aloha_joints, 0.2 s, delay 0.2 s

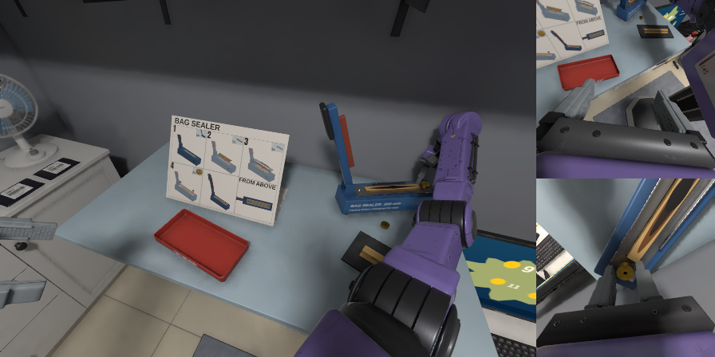R joints -14 71 -108 40 -19 135 145, 140 -850 937, 0 0 -100, 100 3 0, 33. L joints 116 48 82 98 129 83 -81, 449 47 1167, -22 -75 -62, -97 26 3, 94. Torso joints 723. Base. Camera 110 -60 1452, 54 -53 -65, -71 -71 0
[2.025, 0.836, 1.438, 1.718, 2.246, 1.447, -1.422, 1.00, -0.241, 1.244, -1.876, 0.701, -0.326, 2.353, 2.523, 0.35, 0.723, 0.000, 0.000, 0.000]

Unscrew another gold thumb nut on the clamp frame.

[2.025, 0.836, 1.438, 1.718, 2.246, 1.448, -1.423, 1.00, -0.227, 1.244, -1.880, 0.698, -0.339, 2.355, 2.579, 0.35, 0.723, 0.000, 0.000, 0.000]
